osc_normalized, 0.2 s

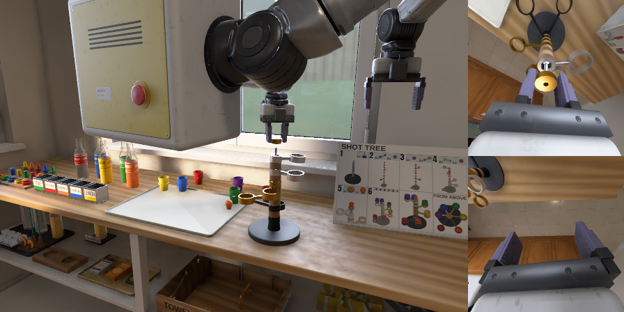R 398 -364 1238, 0 0 -100, 34 -94 0, 94. L 412 -51 1120, -1 0 -100, 66 -75 0, 35. Base. Camera -432 -508 1294, 78 58 -23, 59 -81 0

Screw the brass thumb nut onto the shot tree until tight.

[0.000, 0.000, 0.000, 0.000, 0.000, 0.000, -1.00, 0.000, 0.001, -0.029, 0.000, 0.000, 0.000, 0.36, 0.000, 0.000, 0.000]
